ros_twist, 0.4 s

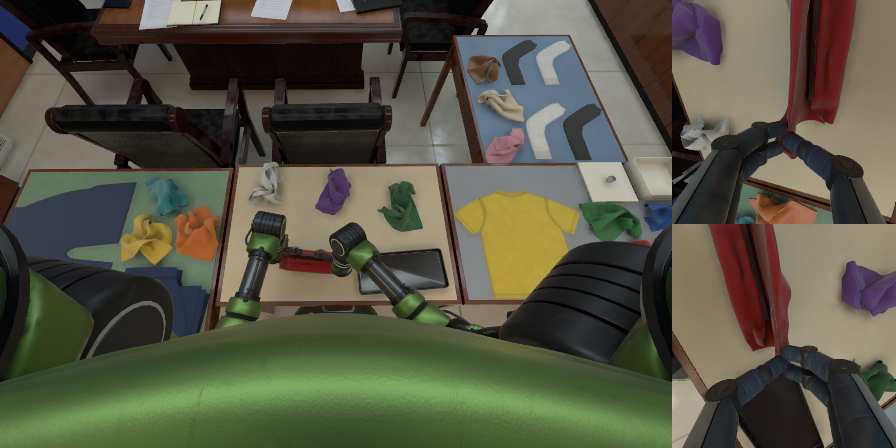R 317 -18 907, 35 0 -94, 92 -18 35, 0, tips 0 -5 142, 12 6 144, -12 7 144. L 356 187 906, 35 0 -94, -92 18 -35, 0, tips 0 7 143, 12 -6 145, -12 -6 145. Base. Head 0 69. Camera 89 0 1808, 36 0 -93, 0 -100 0

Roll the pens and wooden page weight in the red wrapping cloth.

right_twist: {linear: {x: -0.048, y: 0.008, z: -0.021}, angular: {x: -0.05, y: -0.06, z: 0.12}}
right_gripper: {position: 0.000}
right_thumb: {thumb_x: 0.000, thumb_y: 0.000, thumb_z: 0.000}
right_index: {index_x: 0.000, index_y: 0.000, index_z: 0.000}
right_middle: {middle_x: 0.000, middle_y: 0.000, middle_z: 0.000}
left_twist: {linear: {x: -0.076, y: 0.006, z: -0.022}, angular: {x: -0.04, y: -0.05, z: 0.13}}
left_gripper: {position: 0.000}
left_thumb: {thumb_x: 0.000, thumb_y: 0.000, thumb_z: 0.000}
left_index: {index_x: 0.000, index_y: 0.000, index_z: 0.000}
left_middle: {middle_x: 0.000, middle_y: 0.000, middle_z: 0.000}
cmd_vel: {linear: {x: 0.000, y: 0.000}, angular: {z: 0.000}}
head: {pan: 0.00, tilt: 0.00}
